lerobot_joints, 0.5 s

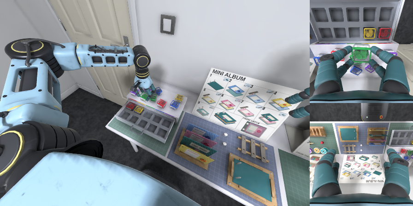R joints 157 52 -120 109 -46 103 141, 356 -220 1231, 0 0 -100, 0 100 0, 112, tips 19 -66 131, 19 66 131, -19 66 131, -19 -66 131. L joints 106 61 -112 109 94 -80 -45, 455 267 956, 1 1 -100, 2 100 1, 39, tips 19 28 130, 19 -27 131, -19 -27 131, -19 27 131. Torso joints 706. Base. Head 27 52. Camera 120 34 1399, 55 28 -79, 45 -89 0
{"right_j1.pos": 157.3, "right_j2.pos": 51.6, "right_j3.pos": -119.8, "right_j4.pos": 108.6, "right_j5.pos": -45.5, "right_j6.pos": 103.2, "right_j7.pos": 141.4, "right_grip.pos": 100, "right_thumb_x.pos": 18.6, "right_thumb_y.pos": -65.9, "right_thumb_z.pos": 131.1, "right_index_x.pos": 18.6, "right_index_y.pos": 65.8, "right_index_z.pos": 131.2, "right_middle_x.pos": -18.6, "right_middle_y.pos": 65.8, "right_middle_z.pos": 131.2, "right_ring_x.pos": -18.6, "right_ring_y.pos": -65.7, "right_ring_z.pos": 131.2, "left_j1.pos": 106.5, "left_j2.pos": 60.8, "left_j3.pos": -112.5, "left_j4.pos": 109.2, "left_j5.pos": 94.1, "left_j6.pos": -79.8, "left_j7.pos": -44.8, "left_grip.pos": 35, "left_thumb_x.pos": 18.6, "left_thumb_y.pos": 27.8, "left_thumb_z.pos": 130.1, "left_index_x.pos": 18.6, "left_index_y.pos": -27.5, "left_index_z.pos": 130.9, "left_middle_x.pos": -18.6, "left_middle_y.pos": -27.1, "left_middle_z.pos": 130.7, "left_ring_x.pos": -18.6, "left_ring_y.pos": 26.7, "left_ring_z.pos": 130.7, "t1.pos": 706.2, "forward.pos": 0.0, "left.pos": 0.0, "turn_left.pos": 0.0, "pan.pos": 26.9, "tilt.pos": 52.0}

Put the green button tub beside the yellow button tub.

{"right_j1.pos": 157.3, "right_j2.pos": 51.7, "right_j3.pos": -119.9, "right_j4.pos": 108.9, "right_j5.pos": -45.7, "right_j6.pos": 103.1, "right_j7.pos": 141.5, "right_grip.pos": 100, "right_thumb_x.pos": 18.6, "right_thumb_y.pos": -65.8, "right_thumb_z.pos": 131.2, "right_index_x.pos": 18.6, "right_index_y.pos": 65.7, "right_index_z.pos": 131.2, "right_middle_x.pos": -18.6, "right_middle_y.pos": 65.7, "right_middle_z.pos": 131.2, "right_ring_x.pos": -18.6, "right_ring_y.pos": -65.7, "right_ring_z.pos": 131.2, "left_j1.pos": 96.1, "left_j2.pos": 57.5, "left_j3.pos": -117.7, "left_j4.pos": 112.6, "left_j5.pos": 84.2, "left_j6.pos": -68.0, "left_j7.pos": -35.3, "left_grip.pos": 22, "left_thumb_x.pos": 18.9, "left_thumb_y.pos": 16.2, "left_thumb_z.pos": 127.0, "left_index_x.pos": 18.6, "left_index_y.pos": -8.0, "left_index_z.pos": 125.0, "left_middle_x.pos": -18.6, "left_middle_y.pos": -8.8, "left_middle_z.pos": 125.0, "left_ring_x.pos": -18.6, "left_ring_y.pos": 8.2, "left_ring_z.pos": 125.1, "t1.pos": 707.1, "forward.pos": 0.1, "left.pos": 0.0, "turn_left.pos": 0.0, "pan.pos": 26.9, "tilt.pos": 52.0}
